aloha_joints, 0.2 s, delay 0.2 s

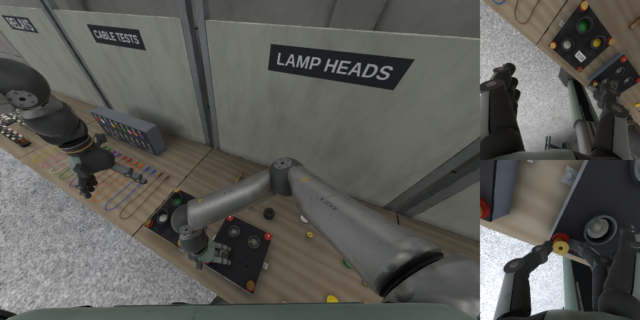R joints 72 -14 -111 91 -74 -18 -77, 290 132 82, 0 0 -100, 6 -100 0, 20, tips 0 -19 145, 23 91 138, 0 19 147, -23 89 139. L joints 149 63 -142 121 -81 22 -122, 425 381 390, -1 0 -100, 17 -98 0, 126, tips 0 76 145, 23 -74 147, 0 -74 147, -23 -74 147. Torso joints 924. Base. Camera 136 2 801, 69 -1 -73, -1 -100 0
[2.601, 1.096, -2.478, 2.108, -1.414, 0.383, -2.127, 1.00, 0.000, 0.076, 0.145, 0.023, -0.074, 0.147, 0.000, -0.074, 0.147, -0.023, -0.074, 0.147, 1.255, -0.248, -1.945, 1.594, -1.286, -0.314, -1.345, 0.15, 0.000, -0.019, 0.145, 0.023, 0.091, 0.138, 0.000, 0.019, 0.147, -0.023, 0.089, 0.139, 0.924, 0.000, 0.000, 0.000]

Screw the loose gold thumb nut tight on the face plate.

[2.602, 1.098, -2.479, 2.109, -1.415, 0.381, -2.127, 1.00, 0.000, 0.076, 0.145, 0.023, -0.074, 0.147, 0.000, -0.074, 0.147, -0.023, -0.074, 0.147, 1.254, -0.247, -1.945, 1.597, -1.284, -0.318, -0.485, 0.04, 0.000, -0.006, 0.140, 0.023, 0.080, 0.145, 0.000, -0.001, 0.139, -0.023, 0.079, 0.145, 0.924, 0.000, 0.000, 0.000]
